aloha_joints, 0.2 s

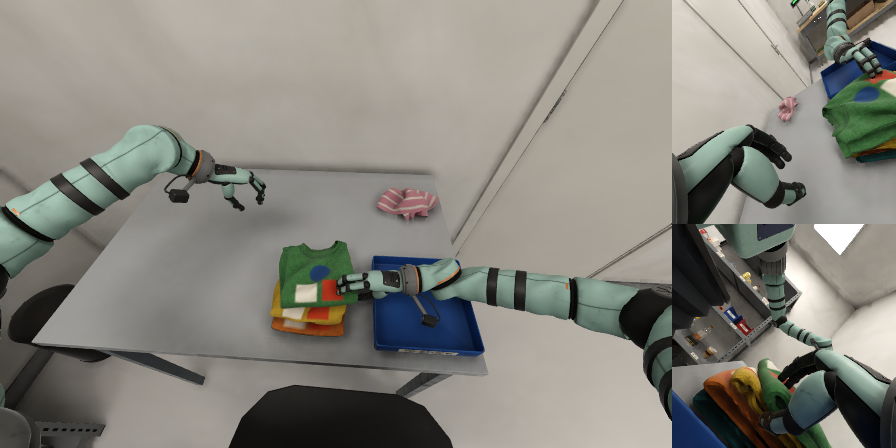R joints 54 49 -83 97 -7 40 38, 361 1 76, -6 74 -66, -5 66 75, 41, tips 13 12 104, 18 66 105, 4 66 105. L joints 49 67 -37 97 116 -70 -8, 517 241 182, 1 -9 -100, -53 84 -8, 30, tips 13 -18 104, 17 -60 105, 3 -60 105. Torso joints 272. Base. Camera 124 7 595, 64 6 -77, 8 -100 -1
[0.851, 1.163, -0.650, 1.688, 2.033, -1.213, -0.140, 0.37, 0.013, -0.018, 0.104, 0.017, -0.060, 0.105, 0.003, -0.060, 0.105, 0.934, 0.854, -1.449, 1.701, -0.119, 0.701, 0.665, 0.51, 0.013, 0.012, 0.104, 0.018, 0.066, 0.105, 0.004, 0.066, 0.105, 0.272, 0.000, 0.000, 0.000]

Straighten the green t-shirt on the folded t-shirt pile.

[0.850, 1.164, -0.650, 1.688, 2.033, -1.213, -0.141, 0.37, 0.013, -0.018, 0.104, 0.017, -0.061, 0.105, 0.003, -0.060, 0.105, 0.873, 0.831, -1.401, 1.661, -0.120, 0.787, 0.591, 0.40, 0.013, 0.017, 0.104, 0.018, 0.061, 0.105, 0.004, 0.061, 0.105, 0.272, 0.000, 0.000, 0.000]
